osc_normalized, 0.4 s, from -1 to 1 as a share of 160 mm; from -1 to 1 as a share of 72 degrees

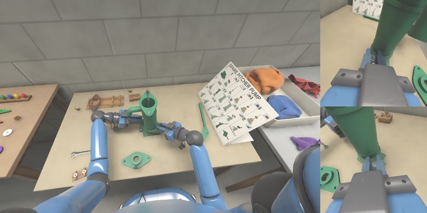R 479 -52 73, 63 61 -48, 70 -72 0, 19. L 540 58 74, 7 -94 -34, -100 -7 1, 19. Base. Camera 106 -8 716, 63 -7 -78, -11 -99 0

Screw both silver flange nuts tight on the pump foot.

[0.002, 0.003, 0.004, 0.006, -0.002, 0.450, 0.61, -0.008, -0.011, -0.006, 0.006, -0.003, 0.447, 0.59, 0.000, 0.000, 0.000]
